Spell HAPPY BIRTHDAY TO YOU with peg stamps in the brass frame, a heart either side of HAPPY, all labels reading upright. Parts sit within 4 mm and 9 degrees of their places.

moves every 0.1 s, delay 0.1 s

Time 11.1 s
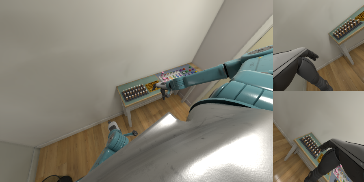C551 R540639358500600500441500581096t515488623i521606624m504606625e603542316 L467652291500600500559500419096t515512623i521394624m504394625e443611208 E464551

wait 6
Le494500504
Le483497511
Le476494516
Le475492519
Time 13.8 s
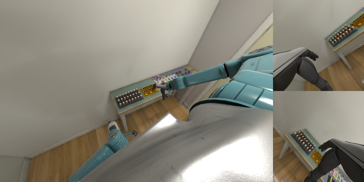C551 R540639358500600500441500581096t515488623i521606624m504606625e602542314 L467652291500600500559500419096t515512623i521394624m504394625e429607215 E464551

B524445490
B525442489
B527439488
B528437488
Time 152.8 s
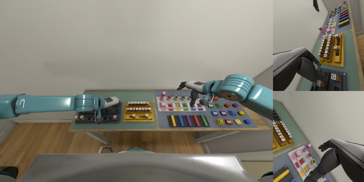C553 R566604320500600500470500595096t515488623i521606624m504606625e628560249 L462630312500600501429500430011t515472624i515435625m507457574e379556275 E500553

L453500493499519500500e482464482
L459500495500517500500
L464500497500515501500
L466500497500514501500e491495482
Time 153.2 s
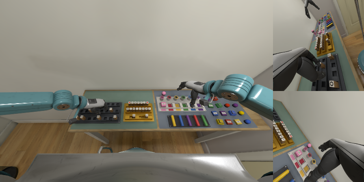C553 R566604320500600500470500595096t515488623i521606624m504606625e628560249 L443630309500600500413500451011t515472624i515435625m507457574e371542266 E500553

L464500495500515500500e489507474
L459501493499517500500
L456502493500519500500
L455504494500520500500
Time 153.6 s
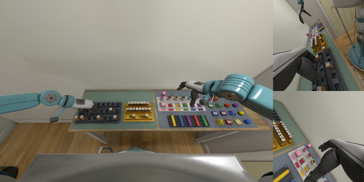C553 R566604320500600500470500595096t515488623i521606624m504606625e628560249 L427630308500600500405500470011t515472624i515435625m507457574e367542257 E500553

L461511494500518500500
L470519496500515500500
L483521498500510500500
L493519499
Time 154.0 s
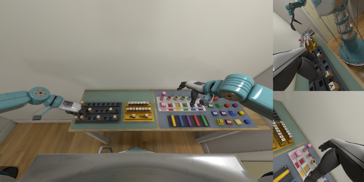C553 R566604320500600501470500595096t515488623i521606624m504606625e628560249 L411635305500600500400500495011t515472624i515435625m507457574e366544254 E500553

L499514500
L500510500
L500506500
hold
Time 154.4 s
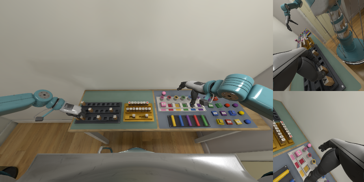C553 R566604320500600500470500595096t515488623i521606624m504606625e628560249 L409641305501600500400501499011t515472624i515435625m507457574e368547257 E500553

hold
hold
Lt500495500i501505500
L500501500
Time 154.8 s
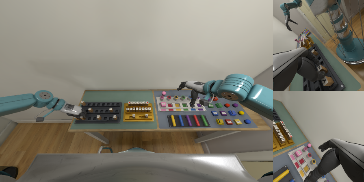C553 R566604320500600500470500595096t515488623i521606624m504606625e628560249 L409642305500600500400500499011t515472624i515435625m507457574e368547257 E500553

Lt500495500i501505500
L500499500t500495500i500505500
L500494500t500498499i500503499
L500488500t501493497i501508497m500500498
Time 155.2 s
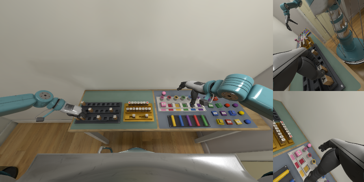C553 R566604320500600500470500595096t515488623i521606624m504606625e628560249 L409642305500600500400500499005t515467625i516439626m506457574e368547257 E500553

L500478500500499500500t501488496i502512496m500500497
L501470500500496500500t501487496i502512496
L506467500500490500500m500500497
L513469500500485500500i502512496m500500497
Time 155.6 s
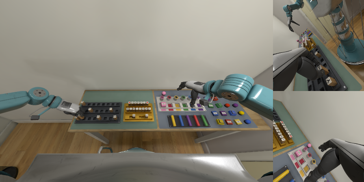C553 R566604320500600500470500595096t515488623i521606624m504606625e628560249 L409633305500600500400500496003t515466624i516441625m507457572e366544253 E500553

L522478501500482500500m500500497
L531487501500481500500m500500497
L536494501500481500500e500496503
L537497501499481500500m500500497
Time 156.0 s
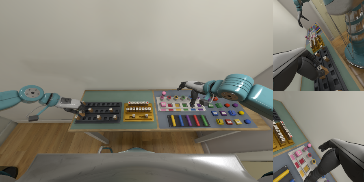C553 R566604320500600500470500595096t515488623i521606624m504606625e628560249 L418624305499600500404500472003t515466624i516441625m507457568e364541247 E500553

L537498502500481499500
L537500500500481499500m500500497
L537500500500481499500e506513515
L537500501500480500500e508520517
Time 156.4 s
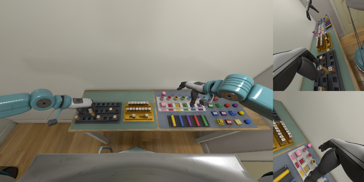C553 R566604320500600500470500595096t515488623i521606624m504606625e628560249 L433623306499600500415499448003t515466624i516441625m507456565e365541252 E500553

L537500502500480500500m500499498e511522522
L537499503501480499500e515521527
L537499503501480499500e519523530
L537499502501480500500e524526533
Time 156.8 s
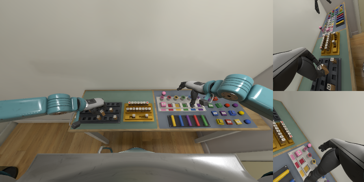C553 R566604320500600500470500595096t515488623i521606624m504606625e628560249 L449623306500600499432499427003t515466624i516441625m507456563e370549261 E500553

L537500502500480500500e530528535
L538500502500480500500e536530535
L538500502500480500500e541529534
L537501501500480500500e546528531
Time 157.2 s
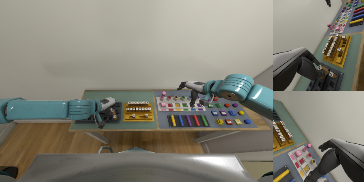C553 R566604320500600500470500595096t515488623i521606624m504606625e628560249 L465623307500600500456500410003t515466624i516441625m507455563e382561276 E500553

L536503501500481500500e549528526
L536505501501481500500e552528521
L533511501501481500500e550527514
L528518500500483500500e544525506
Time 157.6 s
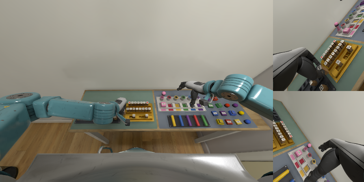C553 R566604320500600500470500595096t515488623i521606624m504606625e628560249 L480624308500600500483500402003t515466624i516441625m507455563e402573287 E500553

L516525500500488500500e528520499
L506526500500494500500e512514495
L500520500500498500500e503508494
L499512500e501504496
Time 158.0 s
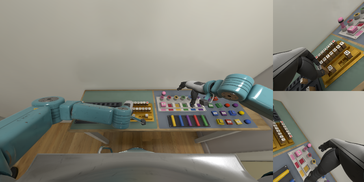C553 R565604320500600500470500595096t515488623i521606624m504606625e628560249 L488633308500600500501500400003t515466624i516441625m507455563e414581288 E500553

L500506500
L500502500
hold
hold
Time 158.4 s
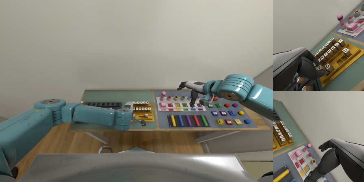C553 R566604320500600500470500595096t515488623i521606624m504606625e628560249 L488636308500600500501500400003t515466624i516441625m507455563e415582286 E500553

hold
L500503500
L499506501
L499509501
L500510500
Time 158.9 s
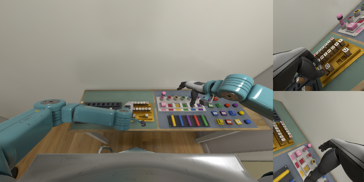C553 R566604320500600500470500595096t515488623i521606624m504606625e628560249 L488637308500600500501500400003t515466624i516441625m507455563e414583286 E500553

L500510500
L500508500
L500505500
hold
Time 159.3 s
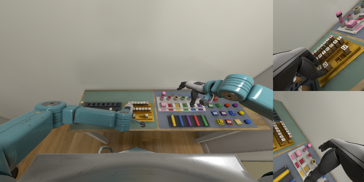C553 R566604320500600500470500595096t515488623i521606624m504606625e628560249 L488641308500600500501500400003t515466624i516441625m507455563e415584285 E500553

hold
hold
Lt501494498i501506498
L500501500t501500500i500501500
Lt500501500i500499500
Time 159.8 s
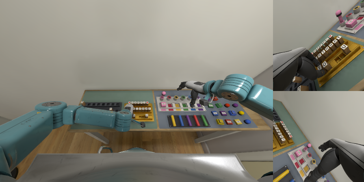C553 R566604320500600500470500595096t515488623i521606624m504606625e628560249 L488642308500600500501500400004t515466624i516441625m507455563e415584285 E500553

L500499500t500501500i500498500
L500494500t500502500i500498500
L498488500t500503500i500497500
L493479500e493490505
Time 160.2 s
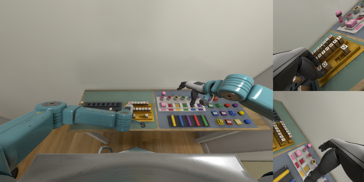C553 R566604320500600500470500595096t515488623i521606624m504606625e628560249 L488641308500600500501500400007t516469624i516438625m507455563e415584285 E500553

L486473500i500498500m500500502e486486505
L471477500m500501506e472484498
L457486499i499499500e458482489
L448494498i499499500m500501505e450480481
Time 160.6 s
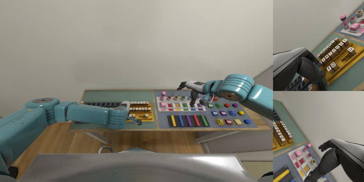C553 R565604320500600500470500595096t515488623i521606624m504606625e628560249 L481632308500600500501500400010t516471624i516436626m507456565e408579286 E500553

L445498498e448478474
L444500498m500500502e450475469
L444500498m499500502e453472464
L444500499e457470461
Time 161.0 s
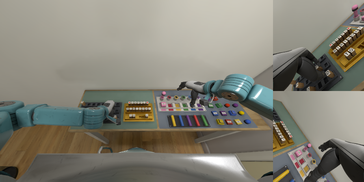C553 R566604320500600500470500595096t515488623i521606624m504606625e628560248 L459630307500600500501500400010t516471624i515435626m507457569e386570275 E500553

L444500498m500500502e462468458
L444500498m500500502e469468457
L445500498m500500502
L444500499m500500502
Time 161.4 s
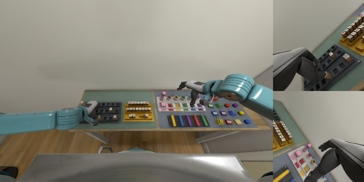C553 R566604320500600501470500595096t515488623i521606624m504606625e628560248 L435630306500600500501500400010t516471624i515435626m506457571e370557258 E500553

L444501499
L446503498m500499502
L450507498
L461514499
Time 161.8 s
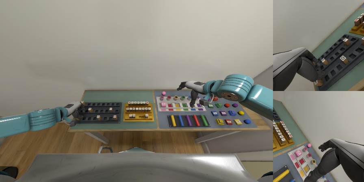C553 R566604320500600500470500595096t515488623i521606624m504606625e628560249 L412631305500600500501500400010t516471624i515435626m506457573e363545241 E500553

L474520500
L487521500
L496517500
L500512500
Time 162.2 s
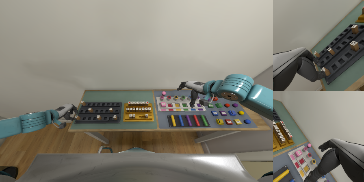C553 R566604320500600500470500595096t515488623i521606624m504606625e628560249 L400638305500600500501500400011t516471624i515435626m506456574e363543238 E500553

L500508500
L501505500
hold
hold
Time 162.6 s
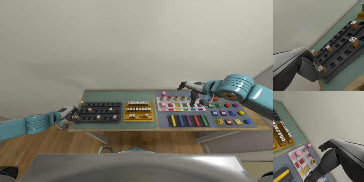C553 R566604320500600500470500595096t515488623i521606624m504606625e628560249 L400641305500600500501500400011t516471624i515435626m506456574e363545240 E500553

hold
Lt500495500i501506500
L500501500
L500500500i500506500
L500499500i500506500
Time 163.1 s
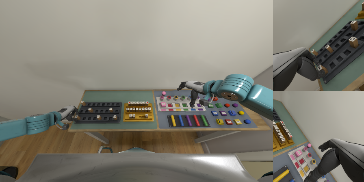C553 R566604320500600500470500595096t515488623i521606624m504606625e628560249 L400642305500600500501500400005t516468624i516439626m506456574e363545240 E500553

L500494500t500496499i500505498m500500499
L500488500t501491497i502509496m500500497
L500477500t501486495i502512495
L501468500m500500497
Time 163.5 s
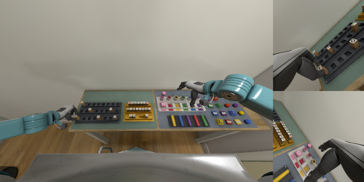C553 R566604320500600500470500595096t515488623i521606624m504606625e628560249 L400638305500600500501500400004t516467624i516441625m506456573e363544239 E500553

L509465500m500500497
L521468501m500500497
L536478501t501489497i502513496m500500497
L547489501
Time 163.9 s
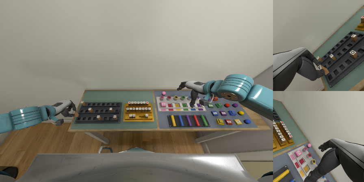C553 R566604320500600500470500595096t515488623i521606624m504606625e628560249 L406625305500600500501500400003t516466624i516440625m506456569e362539234 E500553

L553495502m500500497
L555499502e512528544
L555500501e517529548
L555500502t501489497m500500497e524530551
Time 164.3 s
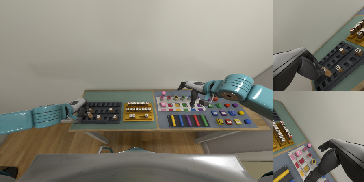C553 R566604320500600500470500595096t515488623i521606624m504606625e628560249 L428623306500600500501500400000t516461623i517449623m507456566e365548248 E500553

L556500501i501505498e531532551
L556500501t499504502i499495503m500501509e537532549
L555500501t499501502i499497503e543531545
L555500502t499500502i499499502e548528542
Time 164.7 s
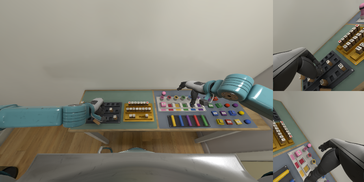C553 R566604320500600500470500595096t515488623i521606624m504606625e628560249 L451623306500600500501500400000t516461623i517447625m507457569e377561269 E500553

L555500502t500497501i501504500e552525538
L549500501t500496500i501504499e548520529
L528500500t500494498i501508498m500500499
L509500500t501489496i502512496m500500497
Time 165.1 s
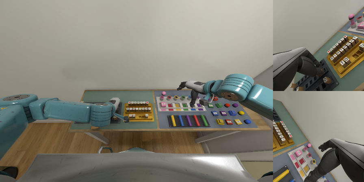C553 R565604320500600500470500595096t515488623i521606624m504606625e628560248 L472623307500600500501500400000t515460625i517448626m507457575e397572284 E500553

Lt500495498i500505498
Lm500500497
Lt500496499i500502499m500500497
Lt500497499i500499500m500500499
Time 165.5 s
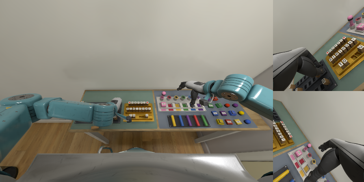C553 R566604320500600500470500595096t515488623i521606624m504606625e628560249 L473623307500600500501500400000t515461625i517451625m507457571e400572285 E500553

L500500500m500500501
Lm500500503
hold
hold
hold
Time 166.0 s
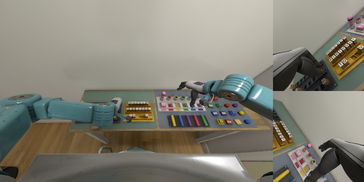C553 R566604320500600500470500595096t515488623i521606624m504606625e628560249 L473623307500600500501500400000t515462625i517450625m507457573e400572285 E500553

Lm500500501
Li500498500
hold
hold
hold
hold
hold
Lt500497499
hold
hold
hold
hold
hold
Li500498500
Lm500500499
hold
hold
hold
hold
hold
hold
hold
hold
hold
hold
hold
hold
hold
hold
hold
hold
hold
hold
hold
hold
hold
hold
hold
hold
hold
Li500497500
hold
hold
Li500498500
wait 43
L495501500
L489501499t500501499i499495501m500500501
L480503499t500508500i498487502
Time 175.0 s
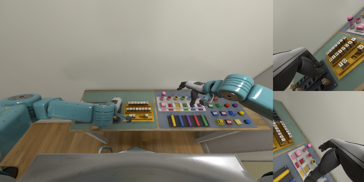C553 R566604320500600500470500595096t515488623i521606624m504606625e628560249 L472623307500600500501500400000t515461625i518450625m507457573e399572285 E500553

L470504499t500512500i498481502
L460506498t500511500i498484500m500500501
L454507498t500506500i499490499e460480469
L453508498e462477466
